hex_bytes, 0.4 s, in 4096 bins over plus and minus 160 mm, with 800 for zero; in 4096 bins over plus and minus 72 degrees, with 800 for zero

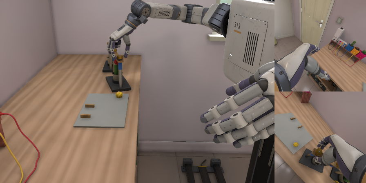R -79 342 1138, 1 100 1, -96 1 -28, 35, tips 15 21 125, 24 72 126, 6 72 125, -10 41 65, -21 39 60. L 135 188 360, -66 62 43, 54 -1 84, 96, tips 15 12 123, 21 -106 124, 4 -106 125, -13 -107 122, -28 -104 102. Base. Camera 513, 0 42 91, 100 0 0

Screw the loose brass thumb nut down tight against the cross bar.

8077FF80280080137DA148008008008008008008008008008017F4808800800800800800800800800800000800800800800800800800800800800800800800800800800800800
